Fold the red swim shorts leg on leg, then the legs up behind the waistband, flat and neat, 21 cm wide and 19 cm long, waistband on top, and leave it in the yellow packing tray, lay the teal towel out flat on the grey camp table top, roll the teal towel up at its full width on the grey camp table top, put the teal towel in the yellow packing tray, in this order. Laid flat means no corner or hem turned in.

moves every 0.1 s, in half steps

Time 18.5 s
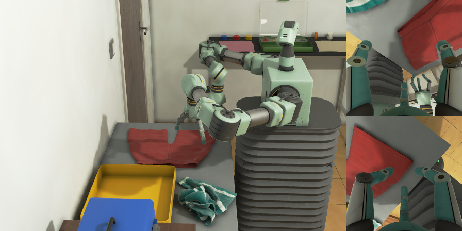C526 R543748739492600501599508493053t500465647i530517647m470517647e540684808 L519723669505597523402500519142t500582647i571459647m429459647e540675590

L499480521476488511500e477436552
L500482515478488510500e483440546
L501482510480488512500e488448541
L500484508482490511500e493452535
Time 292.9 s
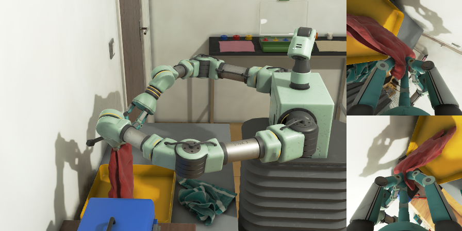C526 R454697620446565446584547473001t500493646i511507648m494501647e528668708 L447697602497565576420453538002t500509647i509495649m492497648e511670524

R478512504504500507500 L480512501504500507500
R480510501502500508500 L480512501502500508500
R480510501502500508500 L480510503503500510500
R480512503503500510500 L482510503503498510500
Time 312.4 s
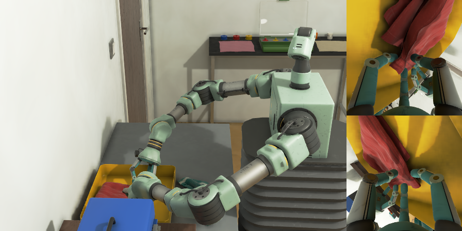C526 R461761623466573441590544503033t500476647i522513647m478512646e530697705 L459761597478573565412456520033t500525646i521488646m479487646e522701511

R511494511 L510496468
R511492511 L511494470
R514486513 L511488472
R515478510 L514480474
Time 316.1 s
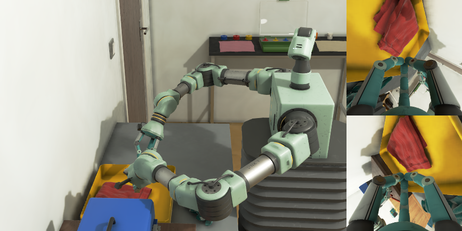C526 R463733627460570441586551503000t500492645i507504645m493504645e533681716 L459733589472570566417448519000t500509645i507496645m493496645e526687499

R453512480501500512500t500501500i499499500m501499500 L458510513501500512500t500499500i499500500m501501500
R455512479501500512500t500501500i499499500m501500500 L457512516501500512500t500499500i498501499m502501499e478508533
R455514479499500513500t500498501i501501501m498501501 L456512514501498512500t500502503i503498503m497498503e480512532
R455512479500500515500t500498501i502501501m498501501 L456514514502498514500t500501500i499500500m501500500
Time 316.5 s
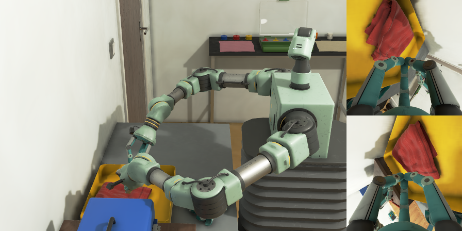C526 R455735624456568442582557503001t500491646i507504645m493504645e530684709 L452735591468567566420443519001t500509645i507496645m493496645e523689503

R455516481501502512500 L458514513501498512500t500502501i502498501m498498501
R454514483501502512500m499501501 L458516513501500512500t500501501i501499501m499499501
R456516483501502512500 L458516513501500512500t500500501
R456516483500502515500 L458518513502502514500
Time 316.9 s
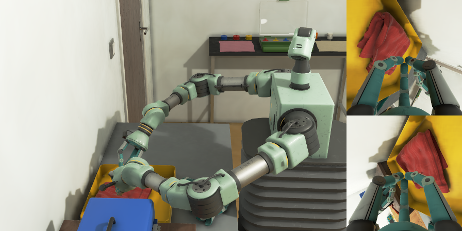C526 R445739620450564442578563503004t500490646i509505646m491505646e527688703 L443739593462564567425436518005t500510647i509495647m491495647e520693509

R457520485502502514500 L456518514502502514500
R457522485502504514500 L458522513502502514500
R457524487501504512500 L456522514502502514500
R459526486499504513500 L458526513501504512500
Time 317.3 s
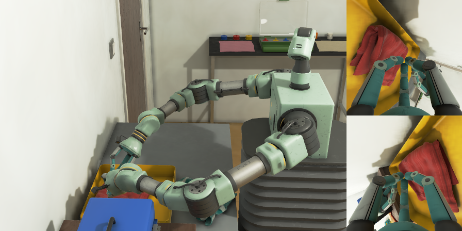C526 R437743618444561444572569502004t500490646i509505646m491505646e524692696 L435743596458560568431430519004t500510647i509495647m491495647e518697515

R459526486499504513500 L458526513503504512500
R461528488500504515500 L460528513503504512500
R464528489502504514500 L462528512503502512500
R468528490501504512500 L466526511501502512500
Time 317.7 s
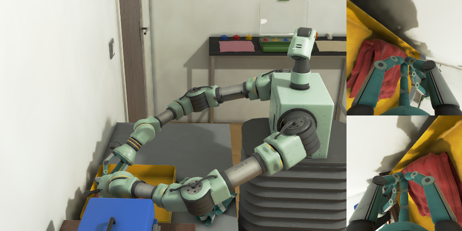C526 R429749616438556445567574501004t500490646i509505646m491505646e523698687 L427748598456556571436425519004t500510647i509495647m491495647e516703524

R475520492500502508500 L474522509501502510500
R484514496500502506500 L483514507500502508500
R494506500 L493506504
hold
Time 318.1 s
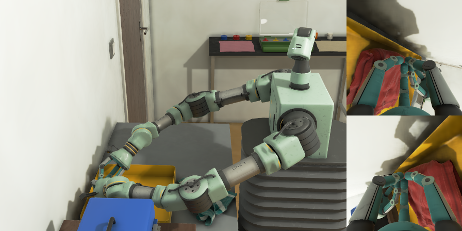C526 R425752615436554445564577501004t500490646i509505646m491505646e523701681 L423751599455553571440423520004t500510647i509495647m491495647e515706531

hold
hold
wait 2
R508494498
hold
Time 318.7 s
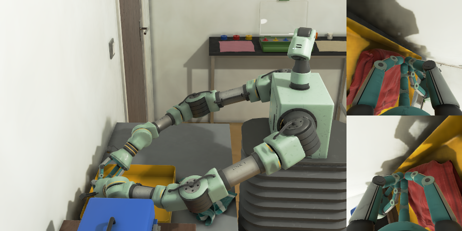C526 R425752615436554445564577500004t500490646i509505646m491505646e523702681 L423751599455553571440423520004t500510647i509495647m491495647e515706532

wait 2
L504496501
R507500502 L504500501
R507504502 L505506503
R506508500 L505510503
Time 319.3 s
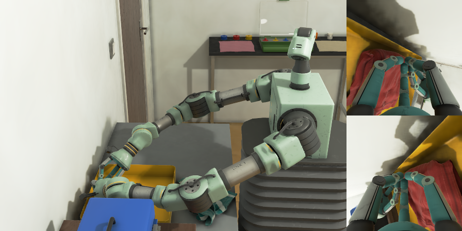C526 R425752615436554445564577500004t500490646i509505646m491505646e523702681 L423752599455553571440423520004t500510647i509495647m491495647e515706532

R508510500 L505510503
R506510500 L504510501
R506510500501500502500 L506510500
R506508500 L506510500
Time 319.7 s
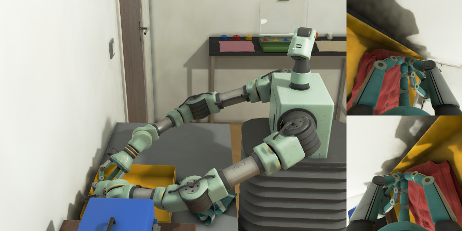C526 R425755615436554445564577500004t500490646i509505646m491505646e523704680 L423755599455554571440423520004t500510647i509495647m491495647e515708533

R508510500 L506510500
R508510500 L504510501
R506510500 L504510501
R506508500 L505510503
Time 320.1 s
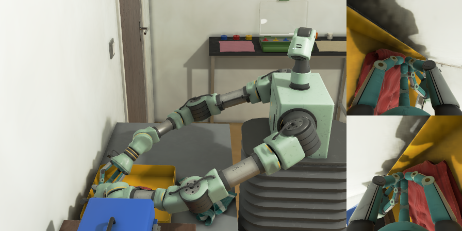C526 R425757615436554445564577501004t500490646i509505646m491505646e524705679 L423757599455553571440423519004t500510647i509495647m491495647e516709535

R506508500 L505510503
R506508500 L504508501
R507510502 L506508500
R509510502 L506508500
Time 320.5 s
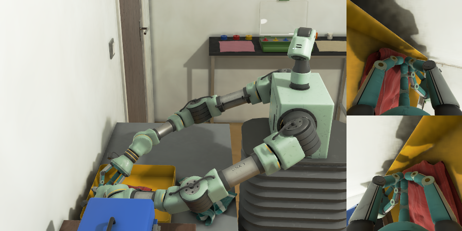C526 R425759615436554445564577501004t500490646i509505646m491505646e524707677 L423760599455553571440423520004t500510647i509495647m491495647e516710536

R508510500 L506510500
R508508500 L504510501
R506508500 L507510502
R506508500 L507510502
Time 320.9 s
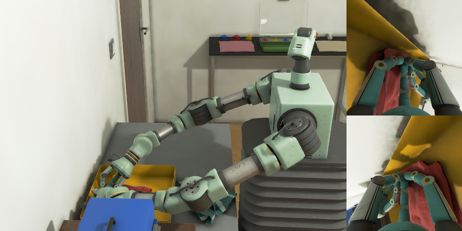C526 R425762615436554445564577501004t500490646i509504646m491505646e525709676 L423762599455553571440423519004t500510647i509495647m491495647e516711538

R506510500 L507512502
R508508500i500502501 L504510501
R508506500i501504501 Li501497501
Li502495502
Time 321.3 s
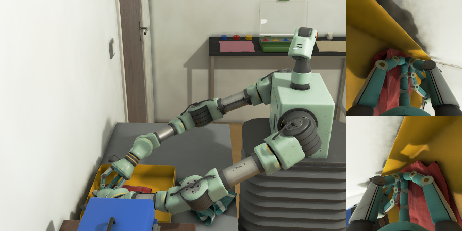C526 R425763615435554446563577501003t500489647i508502646m491505646e525710675 L423763599454553571440422520002t500510647i507499645m491495647e516712540

Ri502506502 L507502502
Li503493502
Ri503507503
Ri503508503 Li503492502
Li504492503
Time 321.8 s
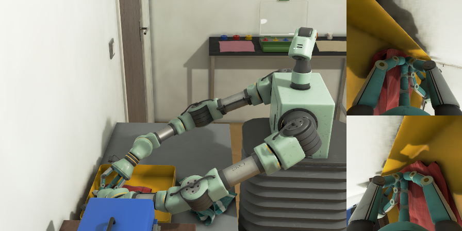C526 R425763615435554446563577501003t500489647i508502646m491505646e525710675 L423763599454553571440422520003t500510647i508498646m491495647e516712540

Ri503509502 Li504491503
Ri503509502 Li504491503
Ri503510502 Li504490503
Ri504510503
R506498500t500494500i510514503m495503501 L506500500t500505500i510486503m495497500
R508488500t500486500i519519502m487507501 L506490500t500514500i519481502m488493500
R508474500t500478500i529525500m481511500 L506476500t500522500i529475500m481489500
R509458504t500481500i532525498m483510500 L507458496t500519500i533474499m482490500
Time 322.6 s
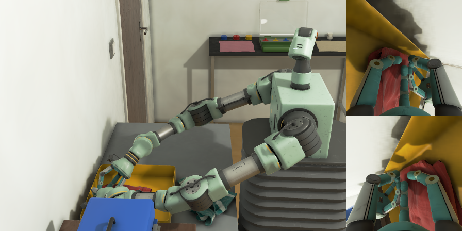C526 R425761614436553445563577501027t500477647i516511646m481511647e524708676 L423761600455553571440422520025t500523647i516490645m482490647e516711539

R511446509i529522498 L508444492499498498500i531477498m488493500
R511438511502500499500t500496500i523516498 L509438489499494496500i524483498
R515436510504496499500 L512436491498490494500i515491498
R520438511509494495500i506502500 L520438490499486490500i502501501
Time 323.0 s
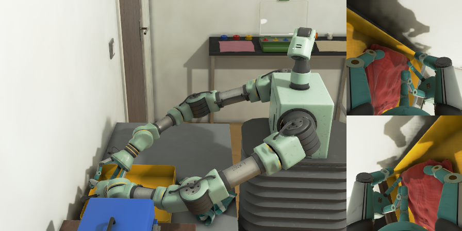C526 R426752615436554446564577502066t500465647i545532644m470517647e523701683 L424752598454555570438424518066t500534647i545468644m470483647e516706530

R523444517512490492500i491490503 L530442488498480486500i488512503
R526446520514490492500i485486503 L539448485497478482500i485514503
R531452523514488492500i485487502 L547454481497476482500i487511502
R532456525514488492500 L552458480499474482500
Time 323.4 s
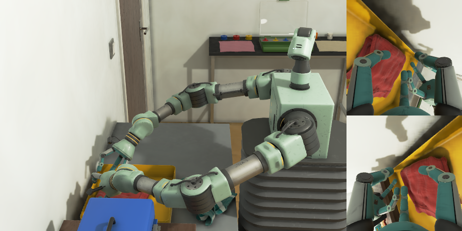C526 R430743619442561447567574512057t500465647i534521647m470517647e522692689 L429743595451560563429430511056t500534647i534480647m470483647e516696519

R534460526514488492500 L556460478499474482500i496503500
R534462526514490492500 L561462479499474480500
R533466524512490492500 L561466479499476480500
R531470523514490492500 L561472481497476480500
